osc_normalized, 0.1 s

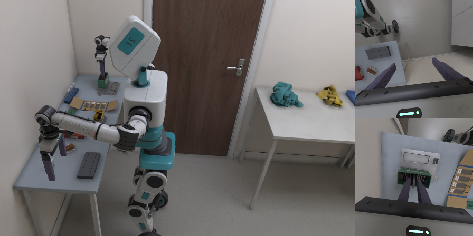R 442 -651 123, 0 0 -100, -2 100 0, 22. L 351 488 313, 0 0 -100, -1 100 0, 128. Base. Camera -109 1358 1262, -2 -80 -60, -100 -4 7

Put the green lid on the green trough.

[0.000, 0.000, 0.059, 0.000, 0.000, 0.000, 0.66, 0.000, 0.000, 0.000, 0.000, 0.000, 0.000, -1.00, 0.000, 0.000, 0.000]
